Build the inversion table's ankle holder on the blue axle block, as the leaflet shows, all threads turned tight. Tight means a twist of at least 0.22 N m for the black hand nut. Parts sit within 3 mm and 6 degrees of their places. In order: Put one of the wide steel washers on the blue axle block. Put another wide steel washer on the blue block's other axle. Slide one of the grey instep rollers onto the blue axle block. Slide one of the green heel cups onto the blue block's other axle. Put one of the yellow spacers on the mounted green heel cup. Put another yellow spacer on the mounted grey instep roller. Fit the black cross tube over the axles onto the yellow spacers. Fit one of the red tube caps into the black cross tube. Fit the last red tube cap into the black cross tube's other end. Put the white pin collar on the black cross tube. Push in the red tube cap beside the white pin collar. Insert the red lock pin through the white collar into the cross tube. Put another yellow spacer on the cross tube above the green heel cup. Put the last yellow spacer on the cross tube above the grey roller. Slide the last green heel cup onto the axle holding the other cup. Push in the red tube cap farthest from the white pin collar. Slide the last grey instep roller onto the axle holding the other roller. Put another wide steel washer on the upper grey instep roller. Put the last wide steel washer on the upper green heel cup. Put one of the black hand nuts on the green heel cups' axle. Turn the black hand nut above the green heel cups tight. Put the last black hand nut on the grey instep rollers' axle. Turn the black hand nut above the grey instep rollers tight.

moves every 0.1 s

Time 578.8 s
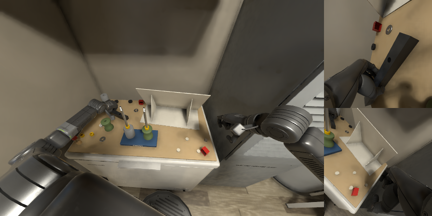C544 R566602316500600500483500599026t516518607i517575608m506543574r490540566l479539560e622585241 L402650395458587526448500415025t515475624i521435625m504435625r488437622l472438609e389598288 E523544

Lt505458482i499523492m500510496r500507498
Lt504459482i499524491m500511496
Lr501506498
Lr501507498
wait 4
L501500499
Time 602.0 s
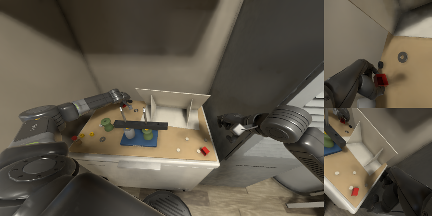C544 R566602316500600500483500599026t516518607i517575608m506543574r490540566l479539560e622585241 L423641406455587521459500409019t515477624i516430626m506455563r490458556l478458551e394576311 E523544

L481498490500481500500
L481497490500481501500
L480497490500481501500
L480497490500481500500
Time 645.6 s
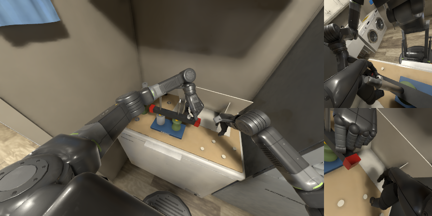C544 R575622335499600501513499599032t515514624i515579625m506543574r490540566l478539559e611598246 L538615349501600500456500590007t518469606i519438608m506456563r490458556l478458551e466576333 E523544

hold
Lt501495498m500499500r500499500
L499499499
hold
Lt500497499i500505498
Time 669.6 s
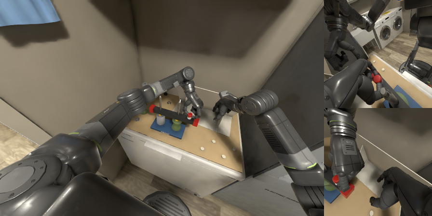C544 R568605346475597506524500597031t516515624i515579625m506543574r490540566l478539559e606595257 L537612348483597480428502569011t517471607i518436608m507455563r490457556l478459551e468573333 E523544

Li502509496
Lt500497499i501504498
Lt500501500i499500500
Li499499500
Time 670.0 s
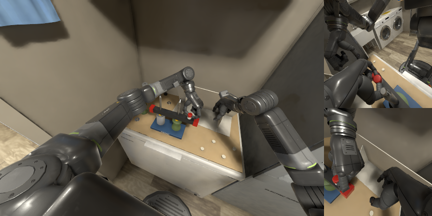C544 R568605346475597506524500597031t516515624i515579625m506543574r490540566l478539559e606595257 L537612348483597480428502569011t517471607i518436608m507455563r490457556l478459551e468573333 E523544

Lt500502500i500498500
Lt500503500i500497500
Lt500505501i500496500
Lt499505500i499494500m500501505r500500503l500500503
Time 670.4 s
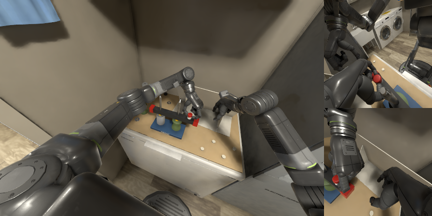C544 R568605346475597506524500597031t516515624i515579625m506543574r490540566l478539559e606595257 L537612348483596480428502569016t517475607i518433608m507455563r490457556l478459551e468573333 E523544

Lt500503500m500501506r500501504l500501503
Lm500500506r500502507l501502506
Lm500500506r500501504l501501504
Lm500500505r500499504l500500503
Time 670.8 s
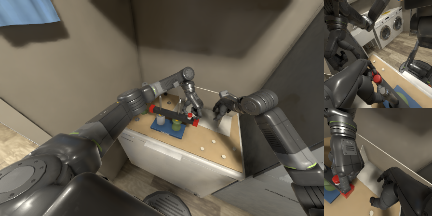C544 R568605346475597506524500597031t516515624i515579625m506543574r490540566l478539559e606595257 L537612348483596480428502569021t517478607i517428608m507456570r490459562l478460556e468573333 E523544

Lm500501504r500500502l500500502
L502493502r500500502
L505484507500499500500l501500501
L501478513500494500500r500501501l501500501
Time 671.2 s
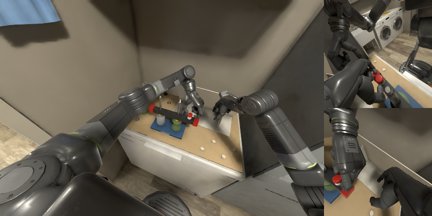C544 R568605346475597506524500597031t516515624i515579625m506543574r490540566l478539559e606595256 L538609350483596480427502569021t517478607i517428608m507457574r490459565l478460558e470571333 E523544

L491478518500488501500r500501501
L482480521500484501500
L477484522500482500500r500500501
L475486521500481500500
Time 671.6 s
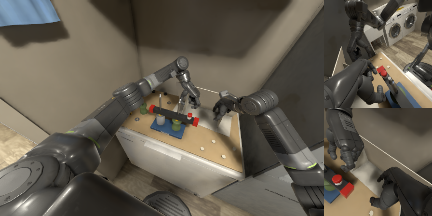C544 R568605346475597506524500597031t516515624i515579625m506543574r490540566l478539559e606595256 L533602358487596476415501552021t517478607i517428608m507457574r490460566l479461559e463567335 E523544

L475487520499480500500e468496505
L477487520499481500500
L477487520499481500500
L477488519500481501500
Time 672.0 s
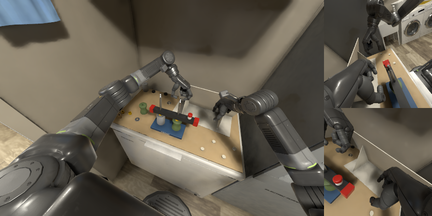C544 R569605346475597506524500597031t516515624i515579625m506543574r490540566l478539559e607595256 L524597366493596473405502530021t517478607i517428608m507457574r490460566l479461559e451566336 E523544

L475490518500481501500
L475494515499481500500
L474500513499481500500
L473506511499481500500
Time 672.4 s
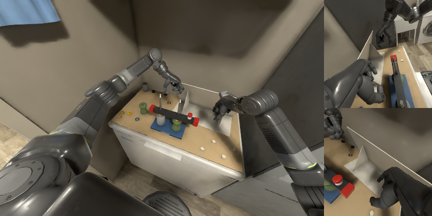C544 R569605346475597506524500597031t516515624i515579625m506543574r490540566l478539559e606595256 L513595374501596471400501498021t517478607i517428608m507457574r490460566l479460559e438567335 E523544

L472510508500481500500
L471514506500481500500i500501499
L471515505499481500500e464506488
L472515505499481500500e466504487
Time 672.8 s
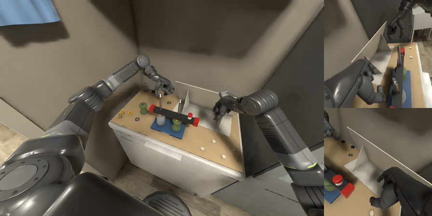C544 R569605346475597506524500597031t516515624i515579625m506543574r490540566l478539559e607595256 L503599377508595471403501474021t517478607i517428608m507457574r490460566l479460559e422570331 E523544

L472516506499481500500e467505484
L472516505500481499500e470504485
L472515505500481499500
L472515505499481500500
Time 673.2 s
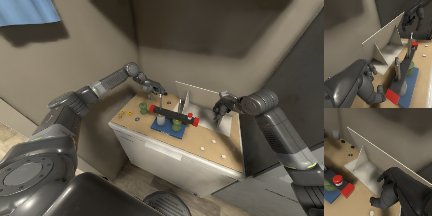C544 R569605346475597506524500597031t516515624i515579625m506543574r490540566l478539559e607595257 L490607381518595474416501445020t517478607i517429607m507457574r490460566l479460559e409572324 E523544

L472515505499481500500
L472516505500481500500
L472516504500481500500
L472516504500481500500
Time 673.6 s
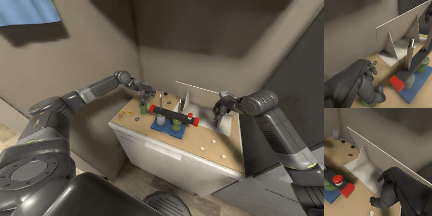C544 R569605346475597506524500597031t516515624i515579625m506543574r490540566l478539559e607595257 L479614383524595479432501427020t517478607i517429607m507457574r490460566l479460559e399572316 E523544

L473515504499482499500
L473515505499482499500
L473515505500481500500
L472515505500481500500
